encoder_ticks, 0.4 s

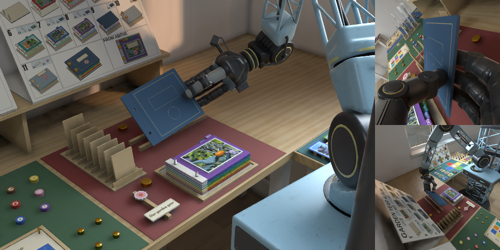R joints 26 42 -5 113 67 84 -24, 631 -39 121, 18 93 -31, 68 -34 -65, 0, tips 0 4 169, 30 24 176, 0 24 177, -30 24 177. Torso joints 360. Camera -335 735 747, 68 -54 -50, -62 -78 0
2339,2521,1990,3333,2813,3007,1777,0,0,4,169,30,24,176,0,24,177,-30,24,177,360

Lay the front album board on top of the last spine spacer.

2292,2443,1904,3428,2672,2987,2055,0,0,16,162,30,11,172,0,11,172,-30,11,172,360
